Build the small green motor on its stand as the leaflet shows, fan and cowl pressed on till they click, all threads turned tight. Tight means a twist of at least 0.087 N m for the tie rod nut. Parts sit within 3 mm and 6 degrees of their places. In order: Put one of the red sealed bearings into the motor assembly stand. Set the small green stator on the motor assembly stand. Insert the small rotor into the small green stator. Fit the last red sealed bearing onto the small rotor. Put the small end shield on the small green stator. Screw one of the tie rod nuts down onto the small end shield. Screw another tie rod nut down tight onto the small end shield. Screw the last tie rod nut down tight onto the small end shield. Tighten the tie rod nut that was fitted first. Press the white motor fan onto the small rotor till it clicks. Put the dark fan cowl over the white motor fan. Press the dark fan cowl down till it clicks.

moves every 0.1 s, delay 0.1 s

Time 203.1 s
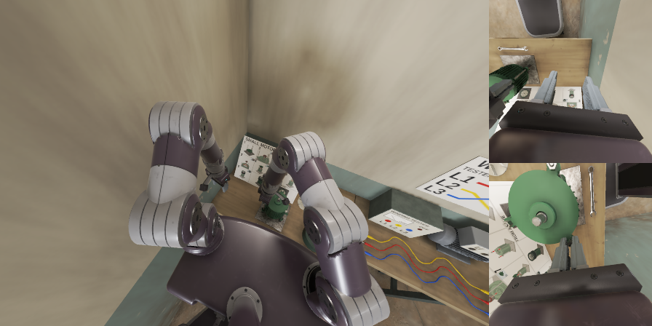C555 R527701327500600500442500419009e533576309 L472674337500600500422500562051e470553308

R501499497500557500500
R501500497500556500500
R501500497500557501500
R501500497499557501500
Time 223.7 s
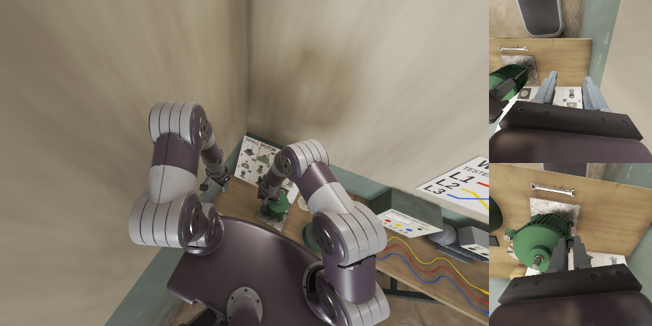C555 R527702327500600500400499508015e534578305 L472674337500600500422500562051e469553308

R500499499500443499500
R500499498500443500500
R501499498500443500500
R501499499501444500500
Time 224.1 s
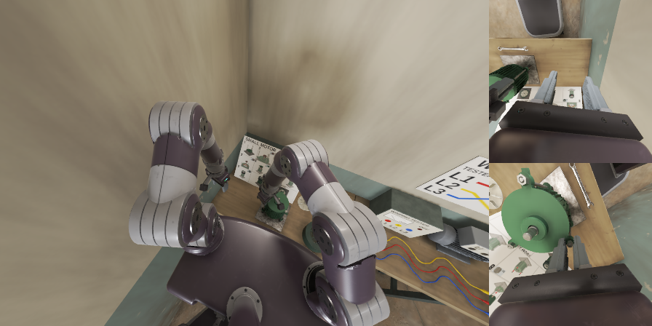C555 R527702327500600500430500428015e534578305 L472674337500600500422500562051e469553308

R501499499501443500500
R501499498500443500500
R500499498500443499500
R500499499500443499500
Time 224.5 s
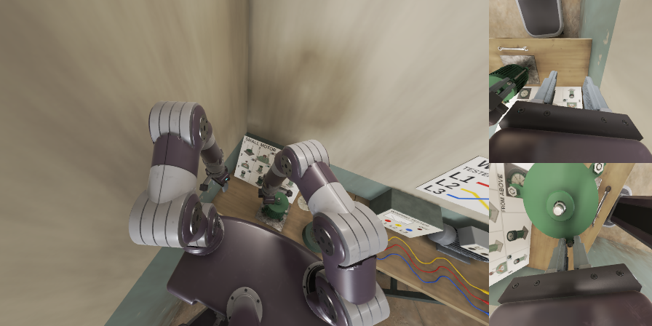C555 R527702327500600500510500401015e534578305 L472674337500600500422500562051e469553308

R501499499500443500500
R501499499501443500500
R501499499501443500500
R500500498500443500500
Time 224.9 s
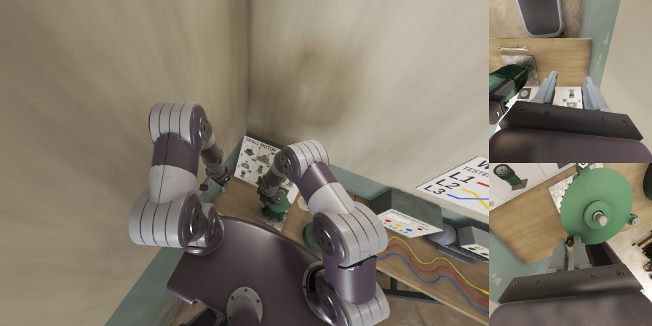C555 R527701327500600500583500444015e534578305 L472674337500600500422500562051e469553308

R500500498500447500500
R501499499500467500500
R501499499500489500485
hold
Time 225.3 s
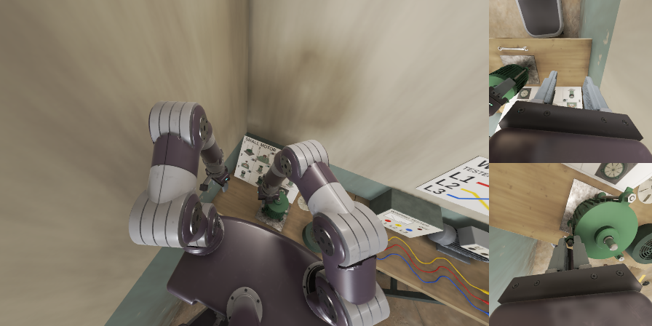C555 R527702327500600500600500503015e534578305 L472674337500600500422500562051e469553308

hold
hold
R501499499500505500500
R501499499500524500500
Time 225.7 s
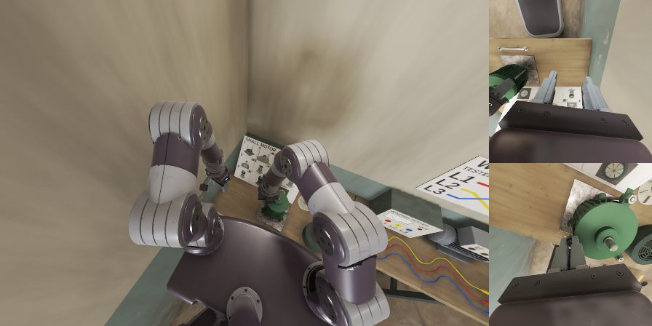C555 R527702327500600500600500502009e534578305 L472674337500600500422500562051e470553308

R501499499501545500500
R501499499500554500500
R501499499500555501500
R501499498500555500500
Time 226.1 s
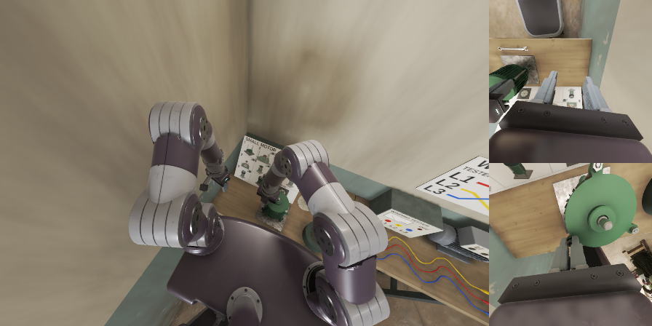C555 R527702327500600500579500439009e534578305 L472674337500600500422500562051e470553308

R501499498500556500500
R501499498500555500500
R501499498500556500500
R501499498500556500500
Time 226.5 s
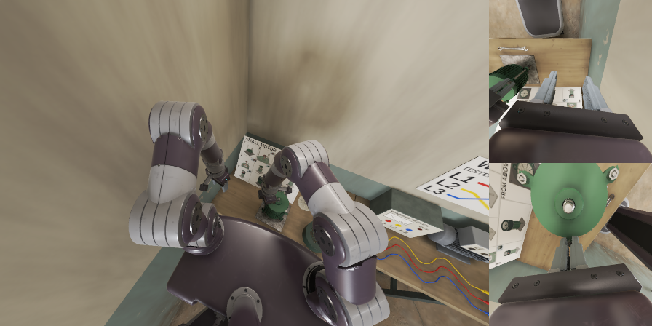C555 R527702327500600500507500400009e534578305 L472674337500600500422500562051e470553308

R501499498500556500500
R501499498500555501500
R501499497500555501500
R501499497499556501500
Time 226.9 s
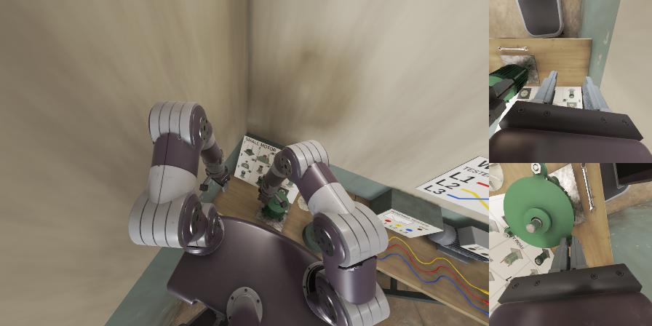C555 R527702327500600501429500430009e534578305 L472674337500600500422500562051e470553308

R501499497499556501500
R501499497499556500500
R501499497499555500500
R501499497500556500500
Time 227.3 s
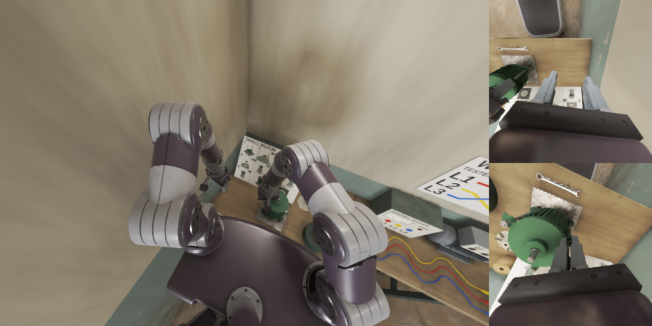C555 R527702327500600501400500508009e534578305 L472674337500600500422500562051e469553307

R500500497500555501500
R500500497500556501500
R500500497500556501500
R500500497499556501500
